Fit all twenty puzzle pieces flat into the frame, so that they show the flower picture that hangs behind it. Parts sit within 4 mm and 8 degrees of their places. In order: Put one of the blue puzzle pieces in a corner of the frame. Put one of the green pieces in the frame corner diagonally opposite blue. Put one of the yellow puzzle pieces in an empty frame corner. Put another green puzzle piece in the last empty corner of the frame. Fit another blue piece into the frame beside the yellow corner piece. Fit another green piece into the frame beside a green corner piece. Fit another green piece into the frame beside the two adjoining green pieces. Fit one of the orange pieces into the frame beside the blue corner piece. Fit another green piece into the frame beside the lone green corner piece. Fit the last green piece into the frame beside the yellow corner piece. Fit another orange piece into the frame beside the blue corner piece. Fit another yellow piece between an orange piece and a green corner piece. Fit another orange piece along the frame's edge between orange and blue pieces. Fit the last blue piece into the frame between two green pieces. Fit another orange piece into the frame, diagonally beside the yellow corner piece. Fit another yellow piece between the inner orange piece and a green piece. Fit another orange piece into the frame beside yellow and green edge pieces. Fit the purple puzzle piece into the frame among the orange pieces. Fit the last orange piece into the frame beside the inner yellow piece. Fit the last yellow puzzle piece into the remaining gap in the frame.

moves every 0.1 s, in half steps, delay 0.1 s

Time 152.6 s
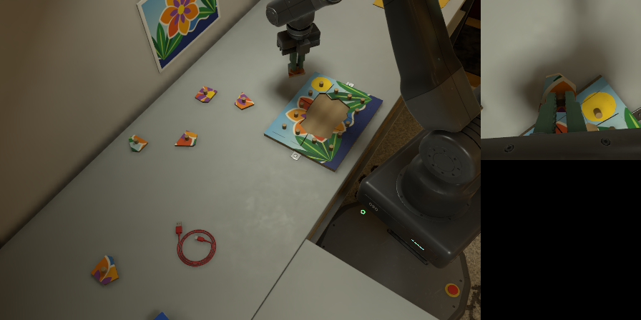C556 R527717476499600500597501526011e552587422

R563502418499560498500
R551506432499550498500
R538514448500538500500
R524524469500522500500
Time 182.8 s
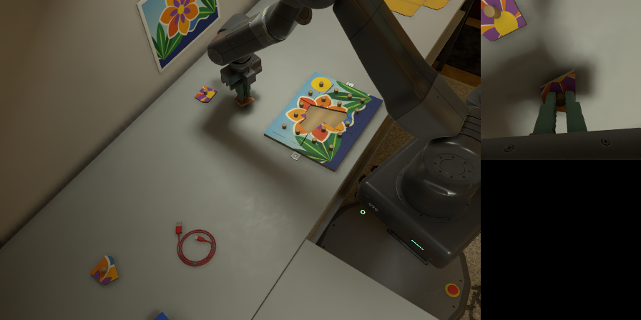C556 R486724459500600499578500563011e528599413

R535468480500530500500
R549482472500544500500
R563494467500556500500
R572500462500564500500
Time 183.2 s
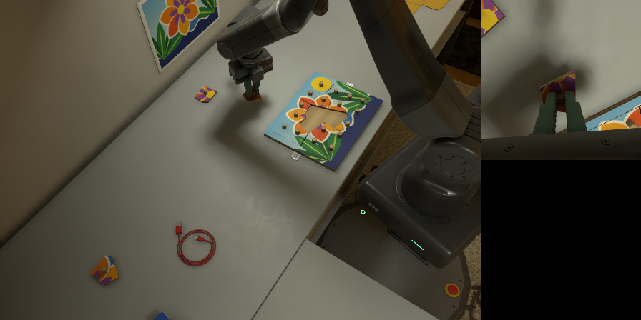C556 R494718454500600500592500540011e534592409

R575502460499566498500
R574502458499566498500
R572502459500566500500
R575500460500568500500
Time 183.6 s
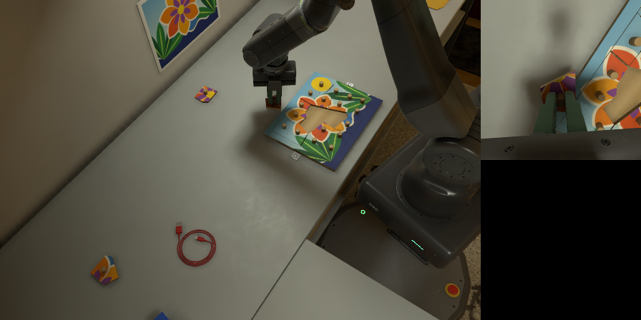C556 R509718446500600499600500493011e541585406

R575500460500566500500
R572502462500564500500
R566504464500560500500
R555506470499550498500
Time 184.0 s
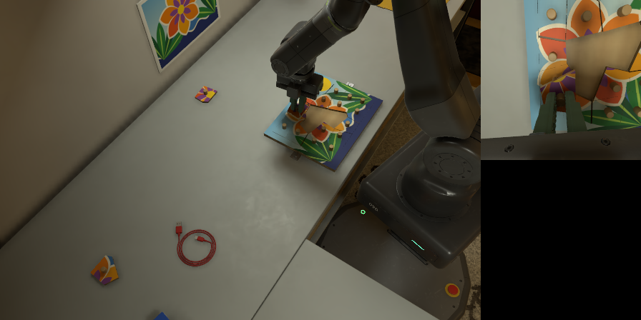C556 R525718438499600500585501447011e548579402

R540512477499536498500
R525520486500522500500
R512528493500510500500
R505528496500504500500
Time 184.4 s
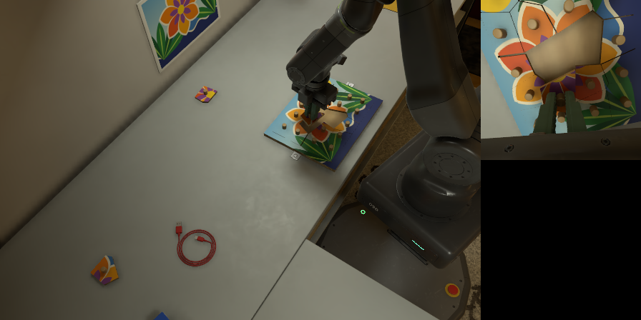C556 R532721434499600499570500428011e550578402

R500522497
R500512497
hold
hold
